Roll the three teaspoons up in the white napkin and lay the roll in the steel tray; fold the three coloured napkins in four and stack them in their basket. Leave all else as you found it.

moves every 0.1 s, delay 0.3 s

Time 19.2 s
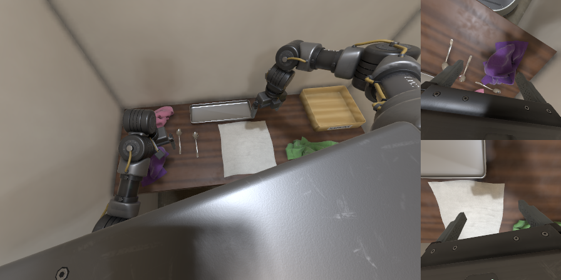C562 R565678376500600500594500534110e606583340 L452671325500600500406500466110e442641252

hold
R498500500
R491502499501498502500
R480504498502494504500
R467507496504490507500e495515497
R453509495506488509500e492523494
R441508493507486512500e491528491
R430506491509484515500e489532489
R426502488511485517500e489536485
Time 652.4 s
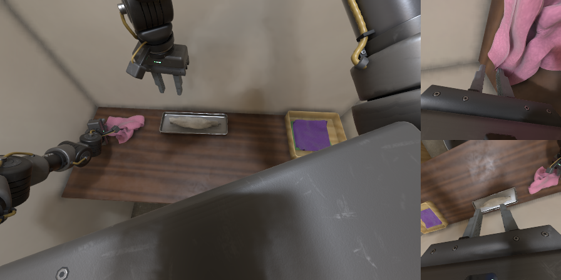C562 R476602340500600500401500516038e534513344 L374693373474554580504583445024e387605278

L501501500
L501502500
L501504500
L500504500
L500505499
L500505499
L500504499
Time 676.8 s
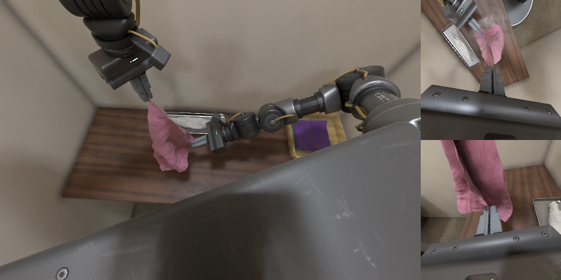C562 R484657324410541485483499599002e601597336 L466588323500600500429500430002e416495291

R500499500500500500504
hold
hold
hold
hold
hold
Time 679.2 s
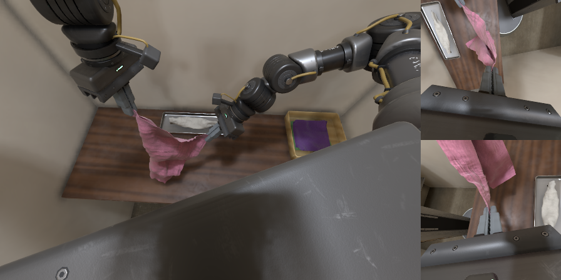C562 R501641323438575476473509596002e602567347 L458589312498599487460487409002e409496289

R510489498500497491500e488477507 L497506492497492501500
R510489499500497491500 L497506493497492501500
R510489499500497490500 L497506493497492501500
R509489499500497490500 L497507493498492501500
R509489498500497490500 L497508492498491501500
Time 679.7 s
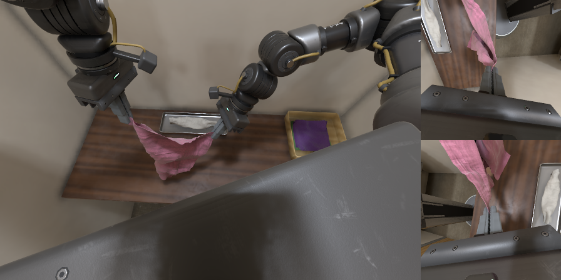C562 R506635323452584474470513595002e597556350 L456592308498598482474482405002e407499290

R509489498500497491500 L497508492497491501500
R509489498500497491500 L497509493497492501500
R509490498500497490500 L498509493498492501500
R508490498500497490500 L499510493498492501500
R508490498500497490500 L499510493497492501500
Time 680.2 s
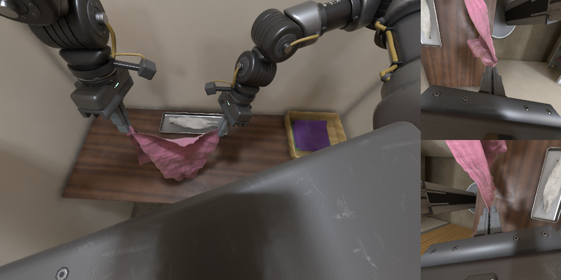C562 R511630322468590472468518593002e590547353 L455596305500597477489478403002e404503291

R507490498500497491500 L498510493497492501500
R508491498500497490500 L499511493497492501500
R508491498500497490500 L499511493498492501500
R507491497500497490500 L500512493498491501500
R506490497500497491500 L500512493497491501500
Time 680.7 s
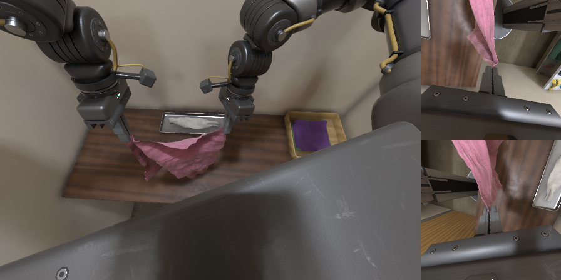C562 R515624321485594471467523592002e581538354 L454601301501596473503473404002e401508293

R506490498500498491500 L500513494497492501500
R506490498500498490500 L500513494497492501500
R507491497500498490500 L501513494498492501500
R506491497500497490500 L501513494498492501500e498509503
R505491497500497491500e480485497 L501513494498492501500
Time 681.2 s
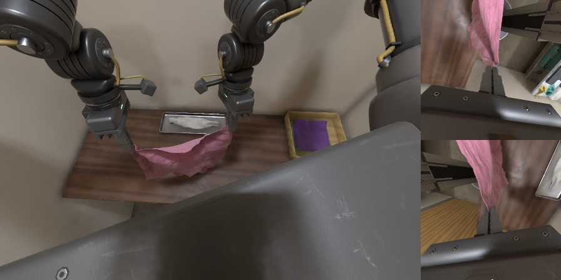C562 R519619320503596471468529590002e572531354 L454607298504595469517469407002e399514296

R504492497500498492500e481484496 L501511495498493501500
R503494498500498495500e487486496 L501508496498495501500
R501497499500499497500 L501504498
L501502500500499500500
R501500500
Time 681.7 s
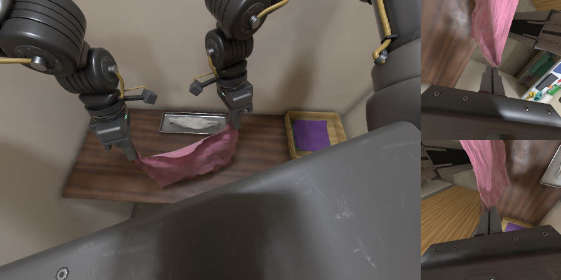C562 R521615319519594471469533589002e563524353 L454614295506594466530466411002e398519297

L500499500
hold
hold
hold
hold
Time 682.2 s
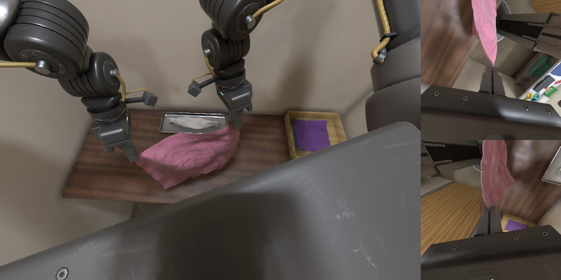C562 R521615319520594471469534589002e562523353 L454614295507594466531465412002e398520297

hold
hold
hold
hold
hold
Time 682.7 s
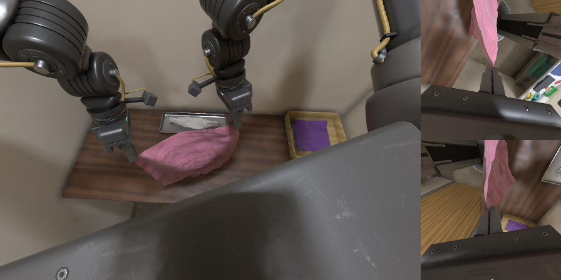C562 R521615319520594471469534589002e562523353 L454614295507594466531465412002e398520297

hold
hold
hold
hold
hold
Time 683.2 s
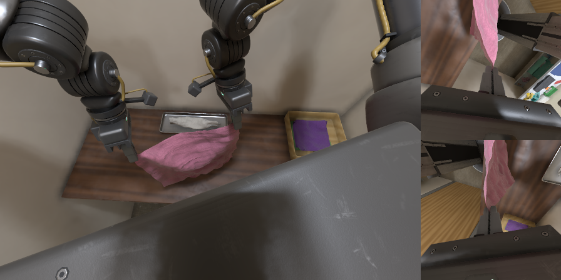C562 R521615319520594471469534589002e562523353 L454614295507594466531465412002e398520297

B500500499
B500500490
B500500475
B500500457
R503500500 L503500501 B500500443
B500500433
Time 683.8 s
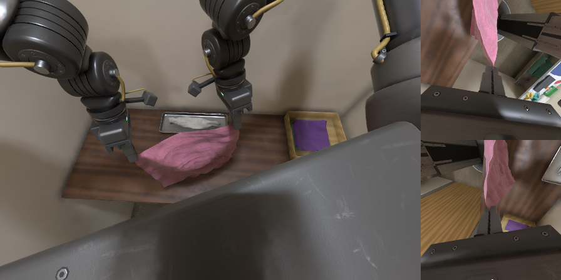C562 R522615319521594472469534589002e563523353 L455614295507594466531465412002e399520297

R503500500 B500500428
B500500429
B500500435
B500500445
B500500458
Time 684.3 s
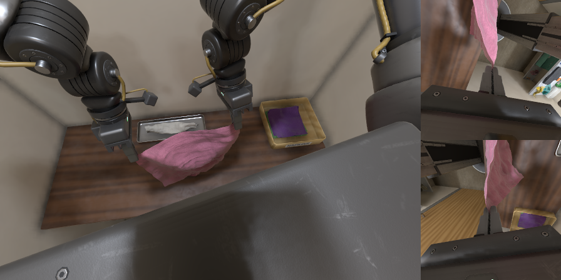C563 R522615318520594471469534589002e565523351 L454614295507594466531465412002e400520300

B500500475
R498500500
L498500499
hold
hold
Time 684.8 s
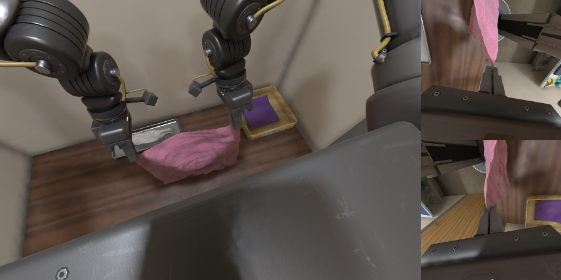C563 R521615319520594471469534589002e562523353 L454614295506594466532465412002e397520297

hold
hold
hold
hold
hold
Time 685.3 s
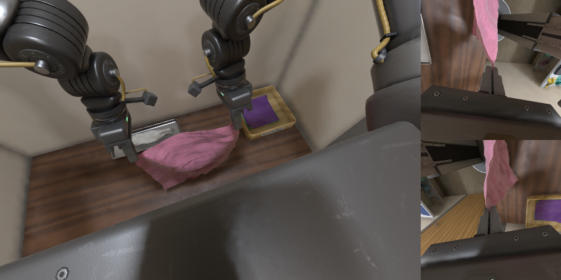C562 R522615319521594471469534589002e562523353 L454614295507594466531465412002e398520297

hold
hold
hold
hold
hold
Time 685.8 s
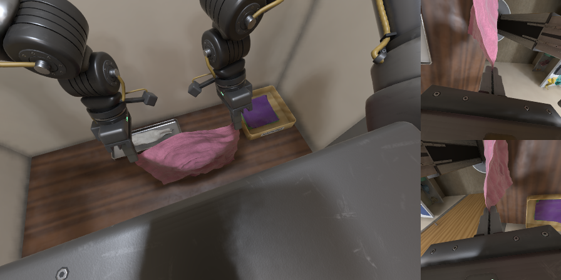C562 R522615319520594471469534589002e562523353 L454614295507594466531465412002e398520297

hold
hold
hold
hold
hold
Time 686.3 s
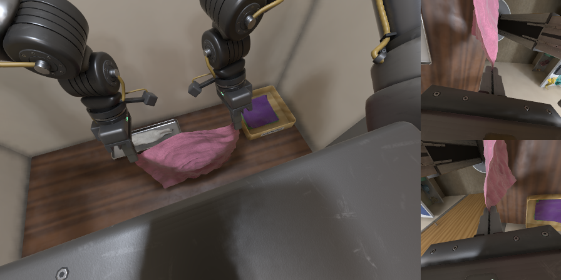C562 R522615319520594471469534589002e562523353 L454614295507594466531465412002e398520297

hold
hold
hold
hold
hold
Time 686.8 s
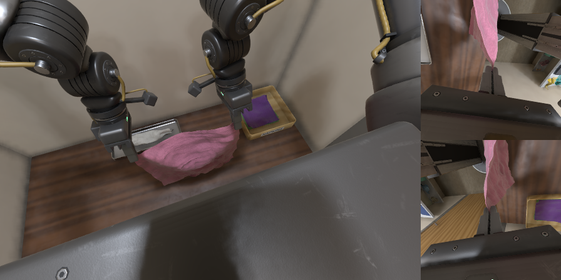C562 R522615319520594471469534589002e562523353 L454614295507594466531465412002e398520297

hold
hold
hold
R501501497 L501501497
R503502493499500499500 L502502494499500499500
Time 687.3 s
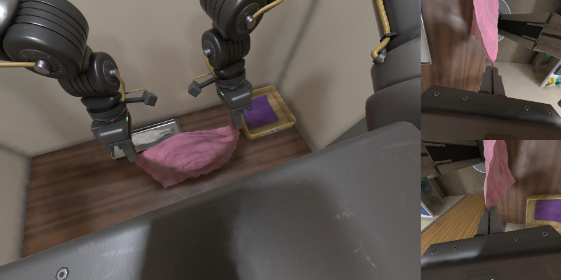C562 R522615319520594471469534589002e562523353 L454614295507594466531465412002e398520297

R506503489497500499500 L503503490498501499500
R507505487496501499500 L504504487497501499500
R507507487496501499500 L505506486496501499500
R507508487496500498500 L505508487496500499500
R506510488497500498500 L504509488497500499500
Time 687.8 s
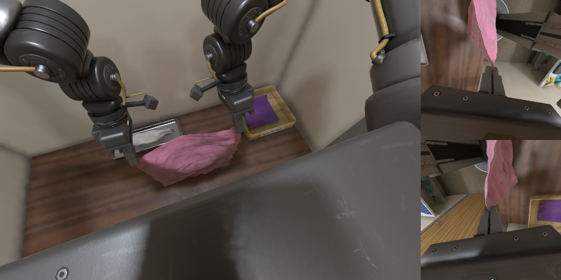C562 R524616315521592468470537588002e563526353 L456616291507593464530463412002e398521298

R505512490497500499500 L502510489497500499500
R504514491 L501512491
R503515494498500499500 L501513493498500499500
R502515499 L500513499
R500515504501500500500 L497513503501500500500
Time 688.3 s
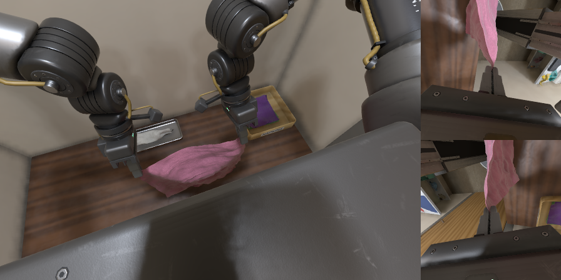C562 R526622309523590464470542586002e563532355 L457620286509590458530458414002e398527300

R498514508502500501500 L496513508
R496512510502500501500 L496512510503500501500
R495510513503501501500 L496510512503500501500
R495508514503500501500 L495507513503501501500
R495506515503500501500 L495506514502501501500
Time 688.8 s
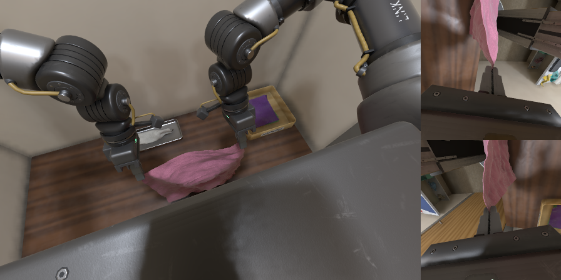C562 R526629311523590464470542586002e561538356 L456627288509591459530459414002e398532301

R495505515502500501500e499497500 L495505516503500501500
R495504515502500501500 L495505516
R495504515503500501500 L494504516503500500500
R494503515503500501500 L494504515503500501500e503497501
R494503516503500501500 L494504515503500501500e504496501
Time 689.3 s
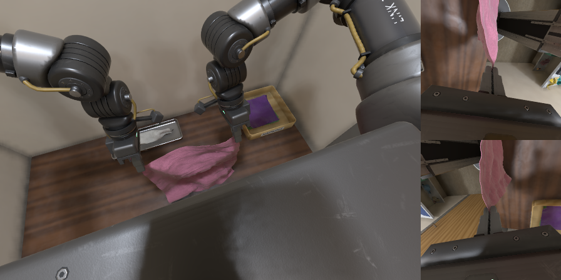C562 R524632319522592468470537588002e560538356 L454630295507593463530463412002e398533302

R495504516 L495504516502500501500
R495505516502500501500 L495505516502500501500
R495506515503500501500 L495506515503500501500
R495507514 L495507514
R495508513502501500500 L495508513502500500500
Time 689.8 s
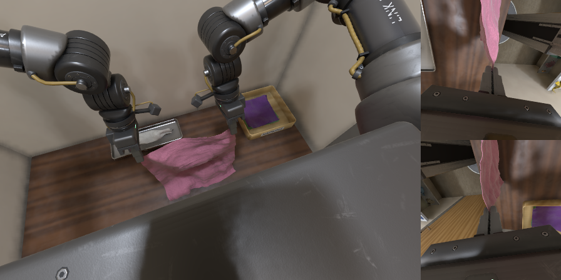C562 R521634327520594472469533589002e559538356 L451633303506594467531467411002e400533303

R495508513502500501500 L495509513502500501500
R496509513503500501500 L496511513503500501500
R496510513503500501500 L496511512503500501500
R496510512503500501500 L496511512
R496510512503500501500 L495511513503500501500
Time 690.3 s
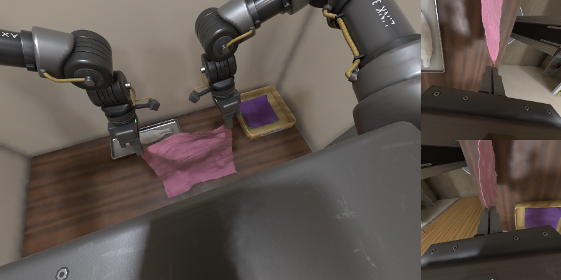C562 R518638334519595476469529590002e557540356 L448637310505596471531471410002e401535304

R495510512 L496511513503500501500
R495510512502500501500 L496511512503501501500
R496510512503500501500 L496511512503501501500
R496511512503500501500 L496511512503500501500
R496512512503500501500 L496511511503499501500
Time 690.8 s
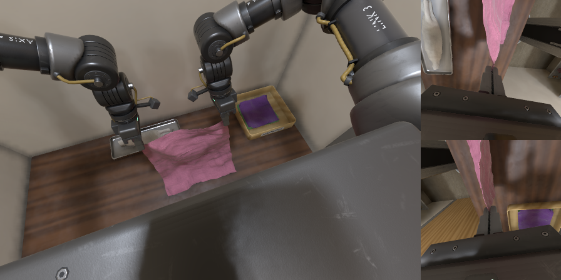C562 R516644341518596480468525591002e555544356 L446643317503597475531475408002e403539305

R496511511503500501500 L496511511503500501500
R496511511503500501500 L496512512503500501500
R496511511503500501500e495503500 L496512511503500501500
R496512511503501501500 L496512511
R496512511503500501500 L496512511503500501500
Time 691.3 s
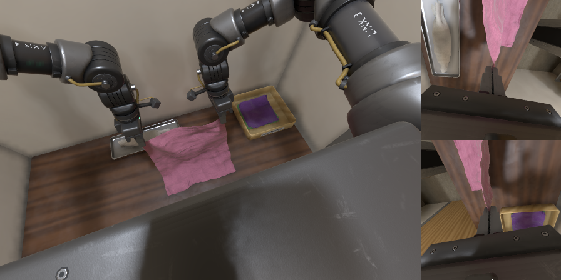C562 R514650347516597484468520593002e553547357 L444649323502598480532480407002e405543306

R496512510503500501500 L496512511
R496512511 L497513511503500501500
R496512511502500501500 L497513510e499516502
R497513510502500501500 L496513509502500501500e499517501
R497513510503500501500 L495513510503500501500
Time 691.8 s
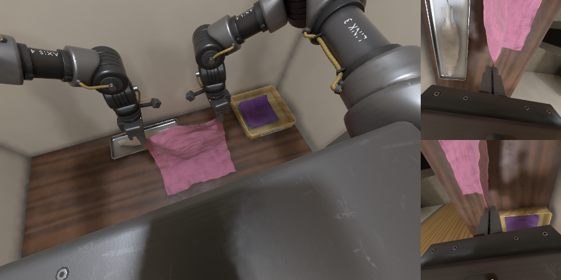C562 R512656352515598489468516593002e550550356 L442655329500599484532484407002e406547307

R496513510503500501500 L496513510
R497513509503500501500 L497513510503500501500
R497512510 L498513510
R497513510502500501500 L497513510503501501500
R497513509502500501500 L497513509
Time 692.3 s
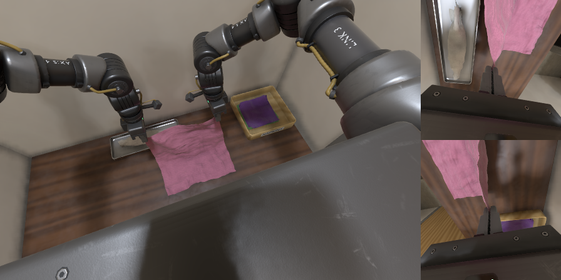C562 R510663357513599492468512594002e548556356 L440662334499599487533488406002e407555308

R497511507502500501500 L497511507502500500500
R498507505502500500500 L498507505
R499504502 L499504502
L500501500501500501500
hold
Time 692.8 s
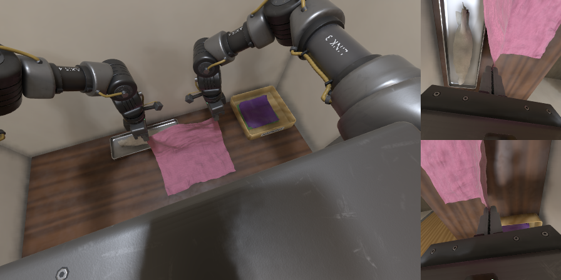C563 R509669362512599495468508594002e546560355 L439668338498600490532492406002e409559308

hold
L500500500
hold
hold
hold
R501500497500500501500 L501500497
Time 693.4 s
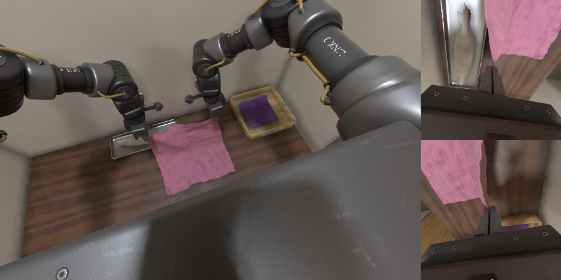C562 R509669362512599496468508594002e546560355 L439669338498600491532493406002e410559308

R503501494501500502500 L503501494501500500500
R505502490501500502500 L505501491502500499500
R506502487501500503500 L506502488502500499500
R506502486502500503500e519508502 L506502486502500500500
R506503487502501503500e520510501 L506503486502500500500
R506504487501500503500 L506503486503500500500e491506496
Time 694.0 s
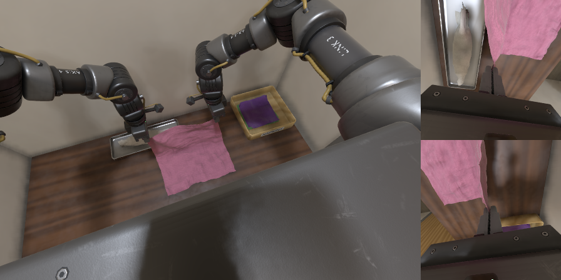C562 R510670359510599497467506594002e550561356 L440669335498600493532494406002e407559307

R506503487501500503500 L506503486e490510495
R506504486502500502500 L506504486502500500500e493512496
R505503487 L506503487502500501500e497505498
R506504487502500500500 L506504486502500501500
R507504487502500501500 L506504486502500501500
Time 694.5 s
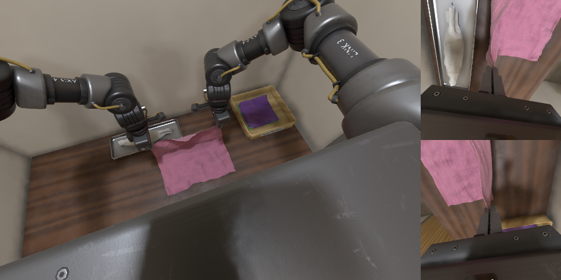C562 R513671352505600500468502595002e558564356 L443670328498600497532497405002e403562306

R507504488502500501500 L506504487
R506505488 L506505486502500500500
R505505488502500500500 L506505486502500500500
R505505488502500501500 L505506486502500501500
R505506487502500501500 L505506487502500501500
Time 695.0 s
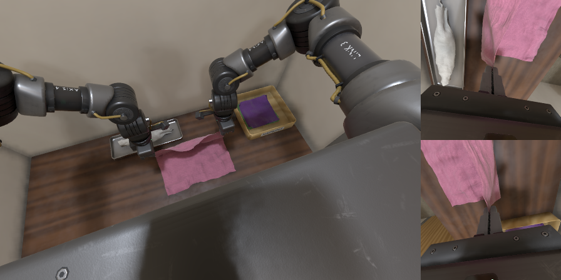C562 R516673346504600503468498595002e560566356 L446672322497600500532501405002e403565305

R506507488502500501500 L505507488503500501500
R506508489503500501500 L506507488
R505508489 L505508488502500501500
R504509488502500500500 L504508488502500501500
R504509489503500501500 L504509489503500501500
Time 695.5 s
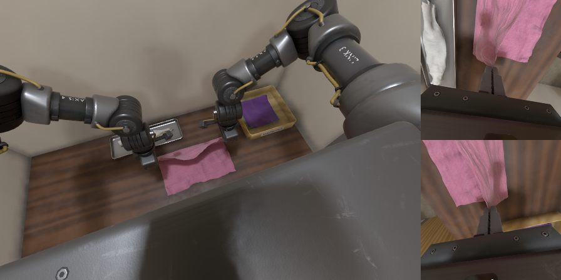C562 R519676340502600507468495594002e562570355 L449676315496600504532505406002e404569305

R504510489503500501500 L505510489503500501500
R505510490503500501500e507518495 L505510489503500501500
R504510491503500501500e507518495 L505510490503500501500e503516497
R505511491503500501500 L505511490e499522493
R504512492503500501500 L504512491503500501500
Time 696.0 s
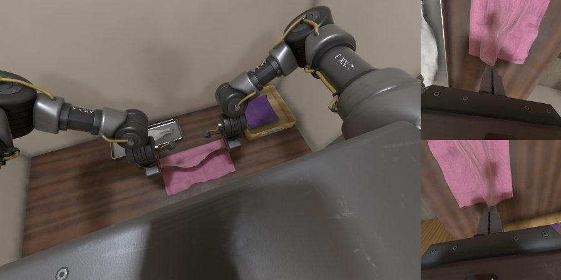C562 R521681334501599511468490594002e563576354 L452680309494599508532510406002e407574305

R503512492503500501500 L503512492503500501500
R503512492503500501500 L503512492503500501500
R504512493503500501500 L504512492503500501500
R504513493503500501500 L504512492503500501500e503518494
R503513493503500501500e506517493 L504512493503500501500e500523490
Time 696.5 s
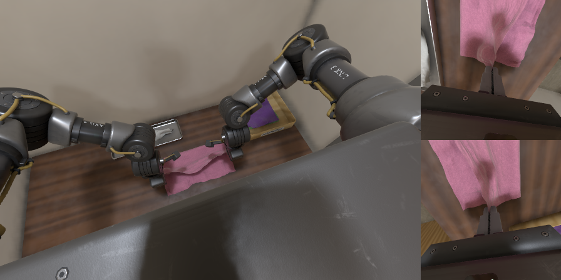C562 R523687330499599516468485594002e564584352 L454686304493599513532515406002e409583303

R502513492503500501500e510521491 L503513493503500501500e501522490
R502512493503500501500e510519491 L502514493503500501500
R503512494503500501500 L503514493503500501500
R503512495503500501500 L503513493503500501500
R502511495503500501500 L502510494503500501500
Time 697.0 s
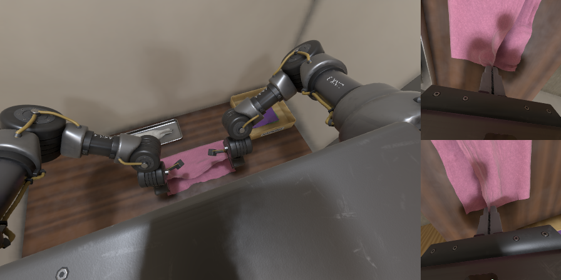C562 R525694326498598521468479593002e567593348 L455693301491598518532520407002e410593299

R501508496 L501507497e500512494
L501504498e498509495
L500502499
hold
hold
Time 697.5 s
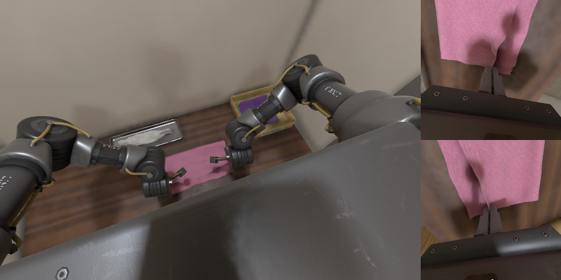C562 R526699324497597525469475592002e568598345 L456698298490597522532524408002e411598296

hold
R500501499 L500500499501500500500
L500501499
R501501498501500501500 L500502498501500501500
R502501497502500501500 L500502498502500501500
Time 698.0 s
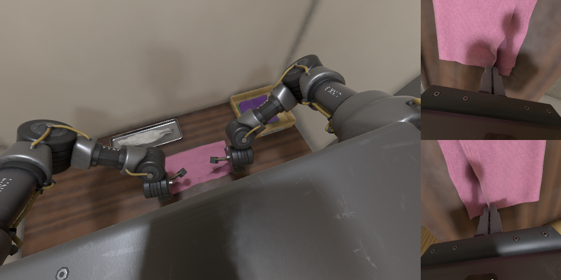C562 R526699324497597525469475592002e568598345 L456698298490597522532524408002e411599296

R502502497 L501501497
R501502497 L501500498501500501500
L500500499
hold
hold
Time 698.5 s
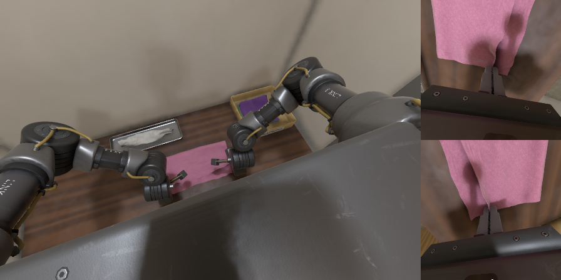C562 R526700323496596526469474591002e569599345 L456699297488596524531527409002e412600296

hold
R500499500500500500514 L500500500500500500514
hold
hold
hold
hold
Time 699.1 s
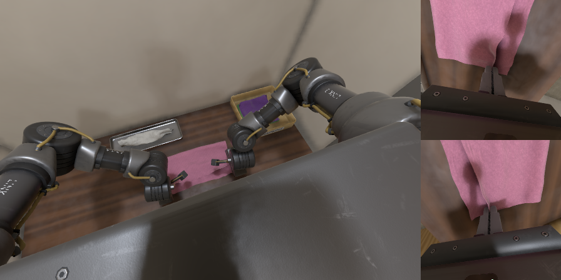C562 R526699323496596526469474591002e569599345 L456699297488596524531527409016e413600296

hold
hold
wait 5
R502498499 L499498499
R504495499 L498495497
R507491500501500500500 L496491495
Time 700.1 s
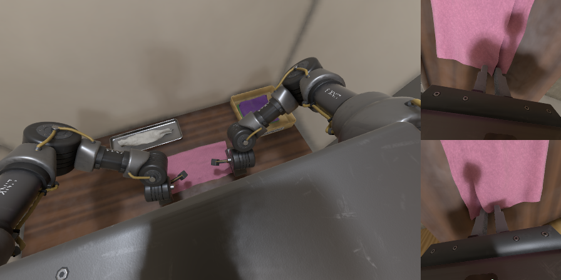C562 R526700323496596526469474591016e569599345 L456699297488596524531527409016e413600296

R508488500 L494488495500500499500
R508486500499500500500 L493487495
R507486501498500500500 L493487495499501499500
R506486501498500500500 L494487496498501498500
R506486500497500501500 L495486497498500498500
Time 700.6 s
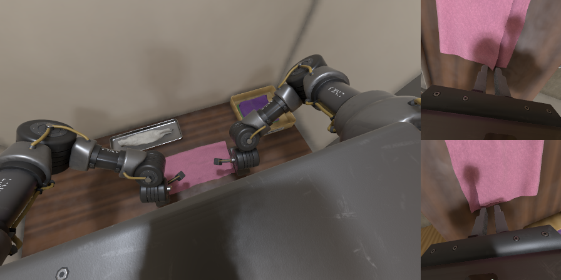C562 R530695322496596527469473591016e572596346 L454695295489596524532527409016e410598296

R506486501e510486506 L495486497498500499500
R506486501498499501500e508485505 L495486497498500499500
R506486500497499500500 L496486497498500498500
R505486501497500500500 L496486497498500498500
R503488500498500501500 L496488499
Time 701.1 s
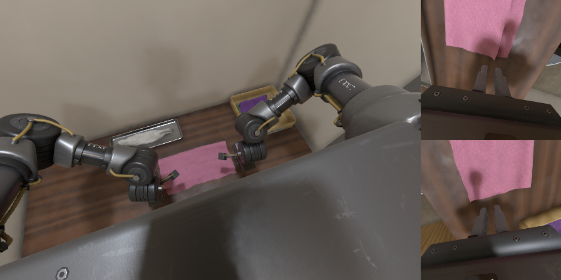C562 R533688323494597523469477592016e576590348 L451688293492597521531523408016e405592297

R502491500 L497491499
R501496500499500500500 L499495499499500500500
hold
hold
hold
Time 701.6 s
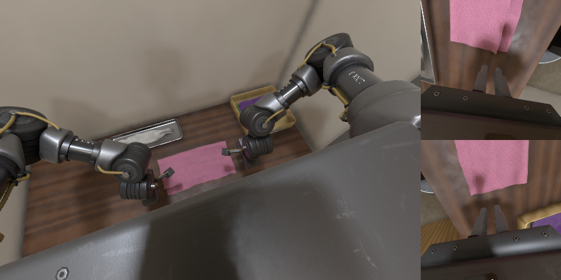C562 R534682323493598519468479593016e580585349 L450682292493598519532520407016e402588298

hold
hold
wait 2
R498497498500497500520 L500497503499497500520
R497494496500493499500 L501494508499493499500
R494490494499489498500 L502490514498489499500
